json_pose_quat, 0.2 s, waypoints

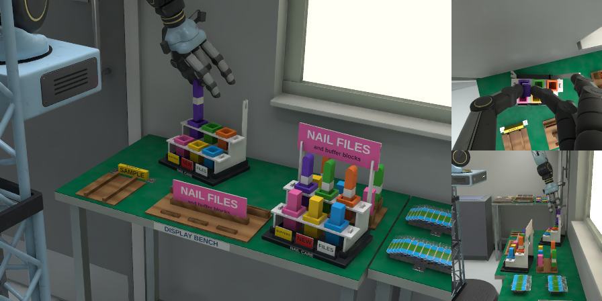R 733 47 1015, 37 -14 -92, -21 -98 7, 12, tips 0 -19 176, 30 94 177, 0 16 177, -30 94 176. Camera -756 -957 1605, 78 48 -41, 53 -85 2
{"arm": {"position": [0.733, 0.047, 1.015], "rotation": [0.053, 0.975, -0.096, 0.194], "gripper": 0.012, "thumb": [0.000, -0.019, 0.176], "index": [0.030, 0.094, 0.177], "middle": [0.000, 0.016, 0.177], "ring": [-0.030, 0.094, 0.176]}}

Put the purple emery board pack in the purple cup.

{"arm": {"position": [0.733, 0.047, 0.995], "rotation": [0.051, 0.975, -0.092, 0.198], "gripper": 0.000, "thumb": [0.000, -0.014, 0.173], "middle": [0.000, 0.006, 0.173], "ring": [-0.030, 0.094, 0.177]}}
